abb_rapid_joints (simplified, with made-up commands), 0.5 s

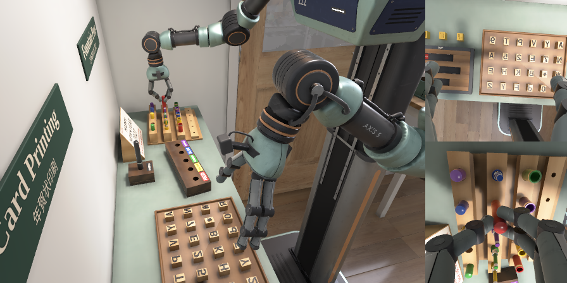R joints 14 37 67 35 -89 166, 445 -518 116, -7 0 -100, -100 0 7, 2, tips 0 -10 144, 12 9 145, -12 10 146. L joints -11 15 136 13 -103 101, 401 267 268, 37 0 -93, 0 -100 0, 126, tips 0 75 145, 12 -74 147, -12 -74 147. Torso joints 914. Base. Camera 527 576 625, -22 -80 -56, -96 27 0
T_ROB_R: MoveAbsJ [14.0,36.5,66.7,34.6,-88.7,166.3], v10, fine, tool0;
T_ROB_R: g_MoveTo 2.0;
T_ROB_R: Set_thumb [0.0,-9.8,143.8];
T_ROB_R: Set_index [11.5,9.0,145.5];
T_ROB_R: Set_middle [-11.5,9.7,145.9];
T_ROB_L: MoveAbsJ [-10.8,14.6,136.3,12.7,-102.5,100.7], v10, fine, tool0;
T_ROB_L: g_MoveTo 126.1;
T_ROB_L: Set_thumb [0.0,75.1,145.4];
T_ROB_L: Set_index [11.5,-74.1,146.5];
T_ROB_L: Set_middle [-11.5,-74.1,146.5];
Set_torso [914.3];
Set_base [0.0,0.0,0.0];

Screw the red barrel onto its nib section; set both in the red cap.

T_ROB_R: MoveAbsJ [11.3,41.4,79.6,39.0,-97.3,158.1], v150, fine, tool0;
T_ROB_R: g_MoveTo 0.0;
T_ROB_R: Set_thumb [0.0,7.1,135.3];
T_ROB_R: Set_index [11.5,-5.6,139.9];
T_ROB_R: Set_middle [-11.5,-4.4,140.2];
T_ROB_L: MoveAbsJ [-10.9,14.6,136.5,12.7,-102.6,100.8], v10, fine, tool0;
